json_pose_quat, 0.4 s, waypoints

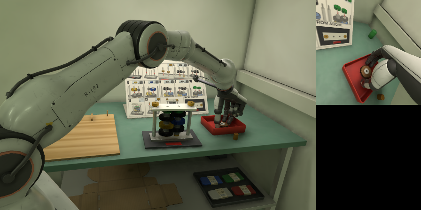R 907 25 27, 0 1 -100, 100 2 0, 63, tips 21 24 177, 34 109 178, 9 108 178, -14 61 80, -32 59 73. Base. Camera 8 -399 459, 69 63 -36, 69 -72 5
{"arm": {"position": [0.907, 0.025, 0.027], "rotation": [0.002, -0.701, -0.713, -0.002], "gripper": 0.063, "thumb": [0.021, 0.024, 0.177], "index": [0.034, 0.109, 0.178], "middle": [0.009, 0.108, 0.178], "ring": [-0.014, 0.061, 0.080], "little": [-0.032, 0.059, 0.073]}, "base": [0.000, 0.000, 0.000]}

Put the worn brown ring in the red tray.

{"arm": {"position": [0.905, 0.025, 0.081], "gripper": 0.068, "thumb": [0.021, 0.022, 0.177], "index": [0.034, 0.111, 0.178], "middle": [0.009, 0.111, 0.178], "ring": [-0.014, 0.057, 0.093], "little": [-0.030, 0.056, 0.084]}}
